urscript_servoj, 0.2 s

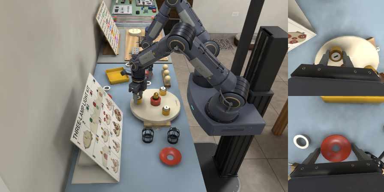R joints 10 36 -20 110 -14 27 -36, 400 -358 18, 0 0 -100, 39 -92 0, 110. L joints -25 54 3 90 -28 49 15, 465 -18 71, 0 0 -100, -56 -83 0, 41. Torso joints 524. Base. Camera 504 967 854, -6 -79 -61, -100 5 2
servoj([0.1668, 0.6325, -0.3466, 1.9196, -0.2469, 0.4778, -0.6216]) # right
rq_move(0) # right
servoj([-0.4438, 0.9474, 0.0598, 1.5727, -0.4815, 0.8542, 0.2543]) # left
rq_move(161) # left
set_torso([0.524])
set_base([0.000, 0.000, 0.0000])

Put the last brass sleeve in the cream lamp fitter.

servoj([-0.4424, 0.9643, 0.0539, 1.5749, -0.4875, 0.8328, 0.2587]) # left
rq_move(189) # left
